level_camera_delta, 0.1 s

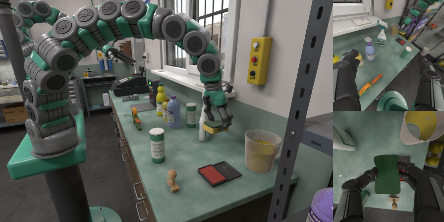R 187 283 630, 20 97 12, 51 0 -86, 38, tips 0 -29 146, 12 26 147, -12 27 147. L -231 66 1015, 76 49 -43, -41 -16 -90, 126, tips 0 75 145, 12 -74 147, -12 -74 147. Camera 464, -1 34 94, 100 4 0

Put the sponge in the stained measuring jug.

R542491475501518498485t500504499i500497499m500496500 L500500500
